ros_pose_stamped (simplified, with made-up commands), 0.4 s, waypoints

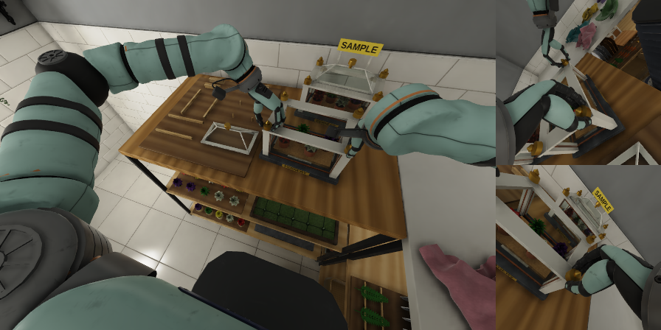R 484 -103 150, 1 0 -100, 99 -14 1, 20, tips 13 23 105, 18 57 106, 3 55 105. L 509 116 150, 0 0 -100, 0 100 0, 21, tips 12 -22 105, 20 -55 105, 5 -56 105. Base. Head 20 47. Camera 156 27 493, 50 23 -83, 34 -94 -6
right_pose: {position: {x: 0.4842, y: -0.1028, z: 0.1496}, orientation: {x: 0.755, y: 0.655, z: 0.003, w: 0.005}}
right_gripper: {position: 0.0202}
right_thumb: {thumb_x: 0.0132, thumb_y: 0.0232, thumb_z: 0.1045}
right_index: {index_x: 0.0177, index_y: 0.0568, index_z: 0.1055}
right_middle: {middle_x: 0.0033, middle_y: 0.0552, middle_z: 0.1052}
left_pose: {position: {x: 0.5086, y: 0.1162, z: 0.1496}, orientation: {x: 0.002, y: -1.000, z: 0.002, w: 0.000}}
left_gripper: {position: 0.0208}
left_thumb: {thumb_x: 0.0121, thumb_y: -0.0223, thumb_z: 0.1047}
left_index: {index_x: 0.0201, index_y: -0.0552, index_z: 0.1054}
left_middle: {middle_x: 0.0054, middle_y: -0.0562, middle_z: 0.1055}
base: {forward: 0.0000, left: 0.0000, turn_left: 0.000}
head: {pan: 0.351, tilt: 0.819}

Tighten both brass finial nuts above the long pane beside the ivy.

right_pose: {position: {x: 0.4844, y: -0.1024, z: 0.1494}, orientation: {x: 0.768, y: 0.640, z: 0.002, w: 0.004}}
right_gripper: {position: 0.0047}
right_thumb: {thumb_x: 0.0124, thumb_y: 0.0278, thumb_z: 0.1034}
right_index: {index_x: 0.0176, index_y: 0.0514, index_z: 0.1045}
right_middle: {middle_x: 0.0031, middle_y: 0.0539, middle_z: 0.1042}
left_pose: {position: {x: 0.5091, y: 0.1167, z: 0.1494}, orientation: {x: -0.018, y: -1.000, z: 0.002, w: -0.003}}
left_gripper: {position: 0.0038}
left_thumb: {thumb_x: 0.0135, thumb_y: -0.0294, thumb_z: 0.1028}
left_index: {index_x: 0.0196, index_y: -0.0534, index_z: 0.1044}
left_middle: {middle_x: 0.0054, middle_y: -0.0539, middle_z: 0.1040}
head: {pan: 0.348, tilt: 0.820}
